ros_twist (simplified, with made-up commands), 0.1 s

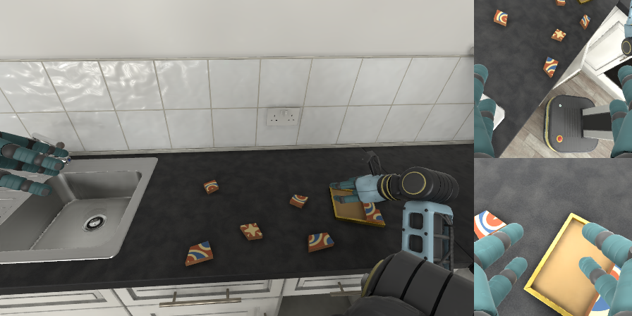R 297 -587 84, 69 -23 -69, -31 -95 0, 52, tips 19 -34 131, 19 34 131, -19 34 131, -19 -34 131. L 518 22 310, -21 -75 -63, -94 -3 34, 112, tips 19 66 131, 19 -66 131, -19 -66 131, -19 66 131. Base. Camera 123 -54 520, 65 -49 -58, -60 -80 0

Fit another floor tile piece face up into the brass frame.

right_twist: {linear: {x: 0.090, y: 0.082, z: -0.002}, angular: {x: 0.06, y: -0.05, z: 0.74}}
right_gripper: {position: 0.052}
right_thumb: {thumb_x: 0.000, thumb_y: 0.000, thumb_z: 0.000}
right_index: {index_x: 0.000, index_y: 0.000, index_z: 0.000}
right_middle: {middle_x: 0.000, middle_y: 0.000, middle_z: 0.000}
right_ring: {ring_x: 0.000, ring_y: 0.000, ring_z: 0.000}
left_twist: {linear: {x: 0.000, y: 0.000, z: 0.000}, angular: {x: 0.00, y: 0.00, z: 0.00}}
left_gripper: {position: 0.112}
left_thumb: {thumb_x: 0.000, thumb_y: 0.000, thumb_z: 0.000}
left_index: {index_x: 0.000, index_y: 0.000, index_z: 0.000}
left_middle: {middle_x: 0.000, middle_y: 0.000, middle_z: 0.000}
left_ring: {ring_x: 0.000, ring_y: 0.000, ring_z: 0.000}
cmd_vel: {linear: {x: 0.000, y: 0.000}, angular: {z: 0.00}}
